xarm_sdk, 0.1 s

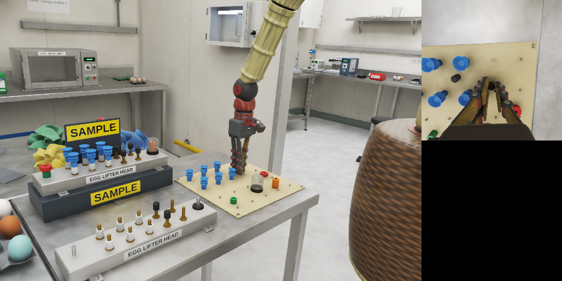R 618 51 880, -1 0 -100, 7 -100 0, 13. Base. Camera -159 793 1319, 75 -59 -31, -60 -80 5
arm.set_servo_cartesian([617.6, 51.4, 880.2, -179.8, 0.6, 4.1])
arm.set_gripper_position(85)
base.move(0.0, 0.0, 0.0)

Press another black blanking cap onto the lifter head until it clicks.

arm.set_servo_cartesian([617.9, 51.4, 883.8, -179.8, 0.5, 4.1])
arm.set_gripper_position(2)
base.move(0.0, 0.1, 0.0)
